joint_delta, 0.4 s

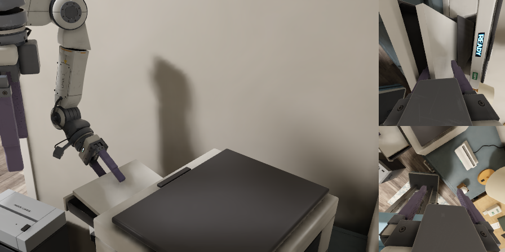R joints 25 -3 135 0 47 -25, 524 -313 425, 0 0 -100, 0 -100 0, 80. L joints 16 85 108 113 63 -103, 691 83 86, 46 -71 -54, 29 -45 84, 48. Torso joints 890. Camera 597 -822 673, 28 86 -42, 95 -30 2

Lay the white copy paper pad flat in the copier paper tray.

R501500500500500499500 L484413577540387496499
